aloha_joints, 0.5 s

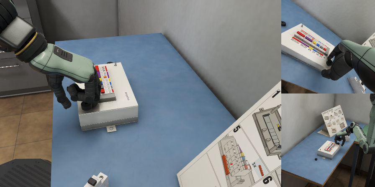R joints 98 -8 110 27 -76 -47, 130 -403 81, 0 0 -100, 62 -78 0, 27, tips 20 26 149, 19 92 150, 8 52 90, -14 48 80. Torso joints 820. Base. Camera -196 -732 451, 71 35 -61, 46 -89 3
[1.703, -0.141, 1.922, 0.463, -1.326, -0.813, 0.23, 0.020, 0.026, 0.149, 0.019, 0.092, 0.150, 0.008, 0.052, 0.090, -0.014, 0.048, 0.080, 0.820, 0.000, 0.000, 0.000]

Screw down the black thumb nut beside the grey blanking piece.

[1.685, -0.097, 1.881, 0.454, -1.317, -0.794, 0.21, 0.020, 0.026, 0.149, 0.020, 0.085, 0.150, 0.008, 0.052, 0.090, -0.014, 0.048, 0.079, 0.820, 0.000, 0.000, -0.001]
